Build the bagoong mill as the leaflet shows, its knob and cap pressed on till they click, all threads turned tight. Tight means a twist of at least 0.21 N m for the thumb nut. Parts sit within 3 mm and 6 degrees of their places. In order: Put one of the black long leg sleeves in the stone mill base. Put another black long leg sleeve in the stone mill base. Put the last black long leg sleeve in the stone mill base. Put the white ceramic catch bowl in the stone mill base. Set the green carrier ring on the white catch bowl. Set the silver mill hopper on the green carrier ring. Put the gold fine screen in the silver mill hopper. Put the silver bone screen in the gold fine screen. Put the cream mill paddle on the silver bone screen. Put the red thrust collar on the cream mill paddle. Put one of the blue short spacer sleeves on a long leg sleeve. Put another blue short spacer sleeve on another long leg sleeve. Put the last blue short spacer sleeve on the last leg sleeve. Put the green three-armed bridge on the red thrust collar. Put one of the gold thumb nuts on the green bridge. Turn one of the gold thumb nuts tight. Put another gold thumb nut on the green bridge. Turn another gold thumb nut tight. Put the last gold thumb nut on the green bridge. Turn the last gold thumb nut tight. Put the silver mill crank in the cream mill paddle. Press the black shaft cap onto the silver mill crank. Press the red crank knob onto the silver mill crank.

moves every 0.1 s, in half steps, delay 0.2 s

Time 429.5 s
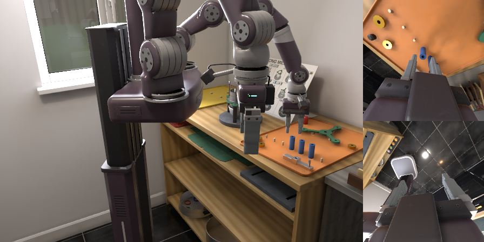C522 R533574396499600501488501401094e504464431 L605625523500600500596500473035e568510531

L497540503
L497542503
L498532502
L498518502
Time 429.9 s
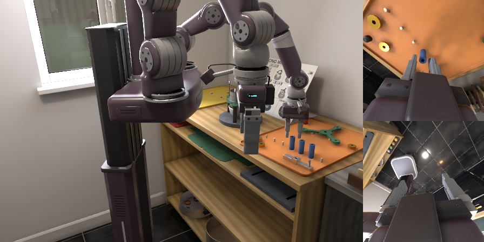C522 R533574396499600501488501401094e504464431 L605633524500600500596501473035e570517530

hold
L498500500
hold
L498498500500500500465
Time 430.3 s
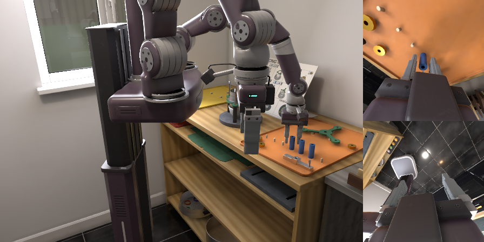C522 R533574396499600501488501401094e504464431 L605637524500600500596500473035e571519530

hold
L498498502
hold
hold
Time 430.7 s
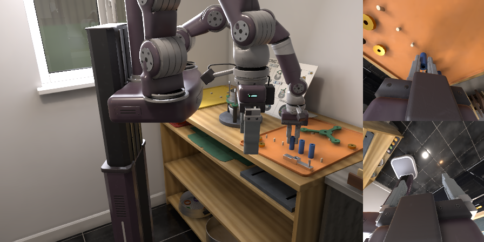C522 R533574396499600501488501401094e504464431 L605637524500600500596500473019e571520530

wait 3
L498476500
L498450502
L495426505
L493412514500502502500
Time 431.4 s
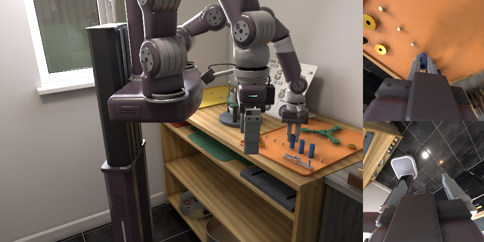C522 R533574396499600501488501401094e504464431 L605631524500600500596500473019e569515530

L483412536498508502500
L472424561498512502500
L462442580500514502500
L458456591500516502500
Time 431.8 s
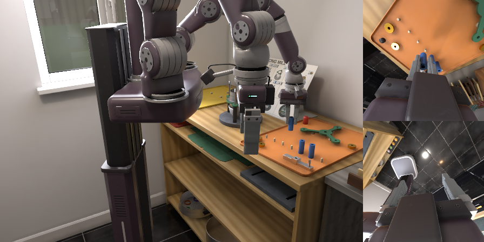C522 R533574396499600501488501401094e504464431 L601612533500600499594500467019e564498536

L456460593500518502500
L456460593500518502500
L456460593500518502500
L454460593500518502500
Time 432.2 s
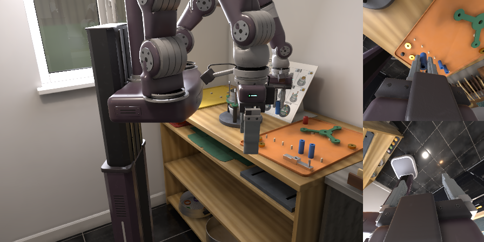C522 R533574396499600501488501401094e504464431 L593604551500600499590500456019e557488549

L454460593500518502500
L456460593500518502500
L458460593502518502500
L456460593503518503500
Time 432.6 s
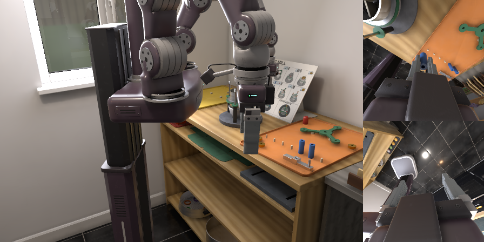C522 R533574396499600501488501401094e504464431 L583594573499600498582500443019e548480561

L456460591501518504500
L454460592500518502500
L454460593500518500500
L456462593500518502500
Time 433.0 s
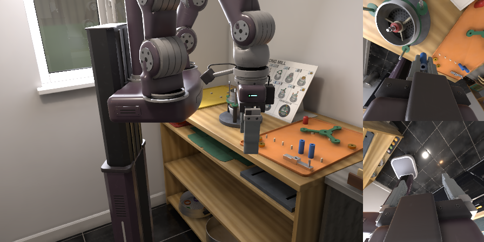C522 R533574396499600501488501401094e504464431 L573585593498600498573500432019e539475570

L456460593500518502500
L456462593500518502500
L456474591500520502500
L457490585500520502500
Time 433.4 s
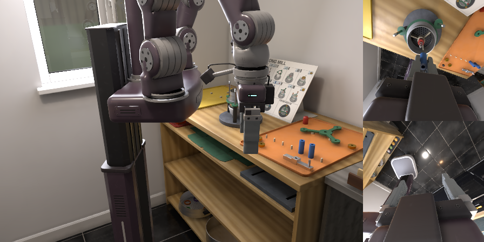C522 R533574397499600501488501401094e504464431 L564577613497600497563499423019e531473578

L470522560500516502500
L484548532500512502500
L494544511
L498528502502504500500
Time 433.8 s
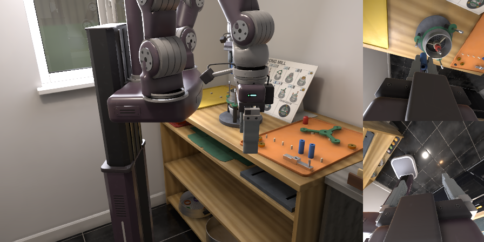C522 R533574397500600501488500401094e504464431 L559582624496600496555499416019e531478587

L498512498
hold
L498498498
hold
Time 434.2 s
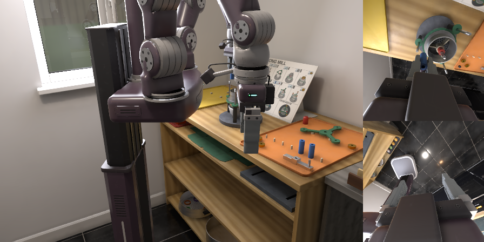C522 R533574397499600501488500401094e504464431 L559586624496600497553500415019e531480588

hold
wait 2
L499500496
hold
L498498498
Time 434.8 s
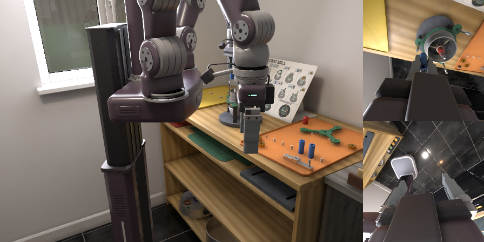C522 R533574397499600500488500401094e504464431 L559586624496600497553500416019e532480588

hold
hold
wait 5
L493504514
L485510528
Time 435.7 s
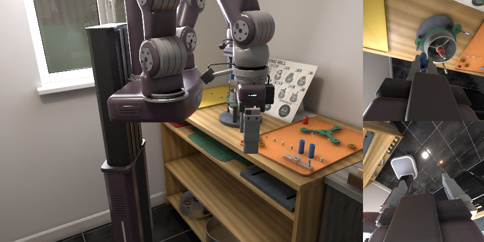C522 R533574397499600500488500401094e504464431 L559586624496600497553500416019e532480588

L487512523
L493512514
L497512505
L498512498
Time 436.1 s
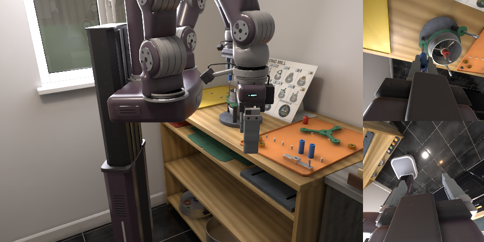C522 R533574397499600500488500401094e504464431 L557589629496600497554500416019e531482592

hold
hold
L498498500500500498500
hold
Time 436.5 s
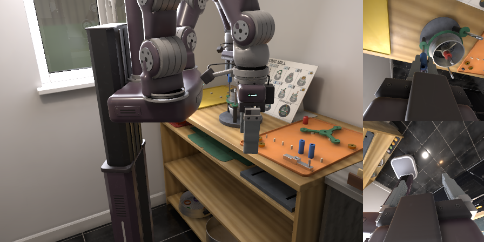C522 R533574397499600501488500401094e504464431 L557591629496600497553500415019e532483592

hold
L500508498
L502516500
L502516500
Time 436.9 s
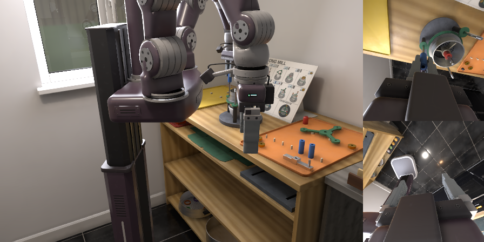C522 R533574397499600501488500401094e504464431 L557592629496600497554499416019e532484593

L500512500
hold
L500502500
hold
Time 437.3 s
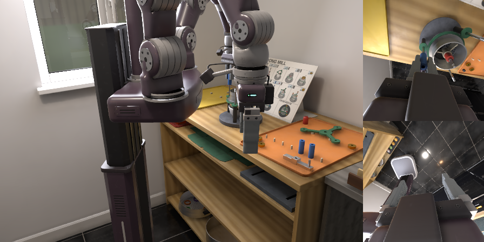C522 R533574397499600501488500401094e504464431 L557595629496600497554499416019e533486594

hold
L500506498503500495500
L497518497506500491500
L495536497
L498548498
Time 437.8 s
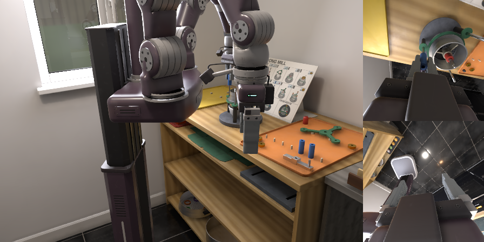C522 R533574397499600501488500401094e504464431 L557596629499600499553499415019e532486594

L498548498
L498538498
L498526498
L498518498
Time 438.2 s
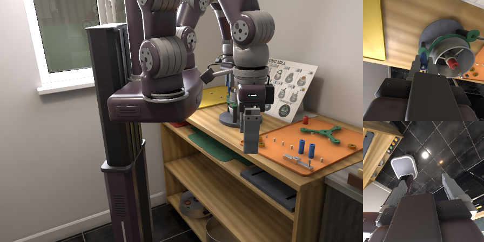C522 R533574397499600500488500401094e504464431 L557606629500600499553499415019e534492597

hold
hold
hold
L498500498500500500512
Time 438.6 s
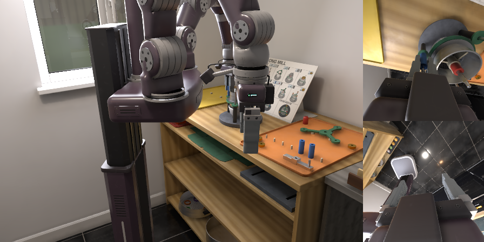C522 R533574397499600501488500401094e504464431 L557609629501600500553499415019e535494598

hold
hold
hold
hold
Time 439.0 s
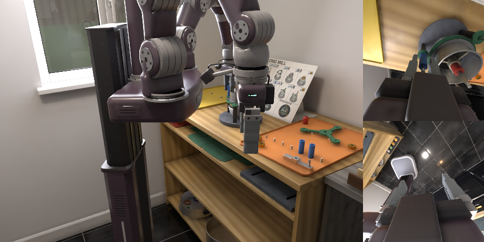C522 R533574397499600500488500401094e504464431 L557610629501600500553499415031e535494598

hold
L500476498500498500500
L500448498500496500500
L500424498500494500500
L503408493500492500500
L511404475500488500500
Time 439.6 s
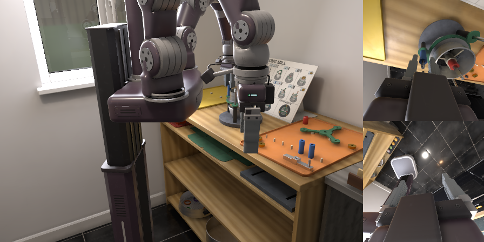C522 R533574397499600500488500401094e504464431 L557600629501600500556499417031e532487595

L519414453498482500504
L532446430498478500500
L543484411498476500500
L546512407498478500500
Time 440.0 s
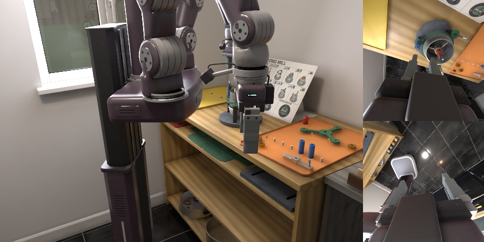C522 R533574397499600500488500401094e504464431 L561583619501600500566500425035e530476583

L544528407498478500500
L544538407498478500500
L542540407498480498500
L542540407500480498500
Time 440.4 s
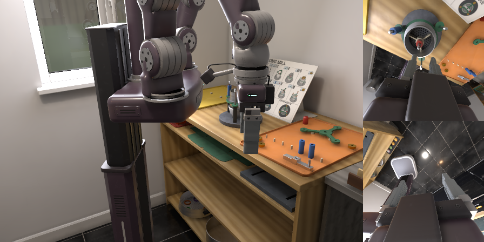C522 R533574397499600500488500401094e504464431 L571588599499600500578501437035e537476574

L543538405500478498500
Re500502500 L543538405498478498500e551522461
L542540407498480498500
L542540407498480498500
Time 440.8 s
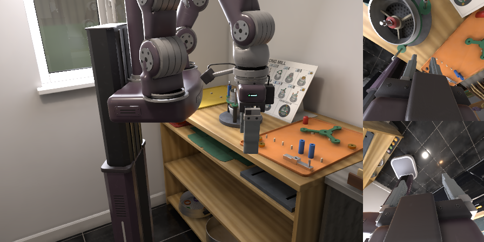C522 R533574396499600500488500401094e504464431 L580597579500600501587501450035e547480565

L542538407498480498500
L542538407498480498500
L542538407498480498500
L542540407500478498500
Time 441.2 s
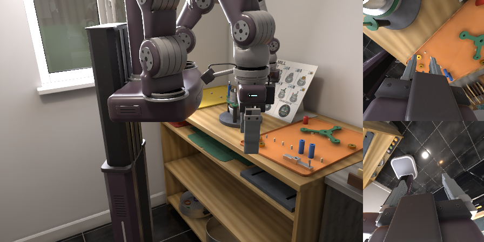C522 R533574396499600500488500401094e504464431 L590606559499600500593501464035e557488554

L540540408500478498500
L540538408498480498500
L542538409498480498500
L542538409498480498500
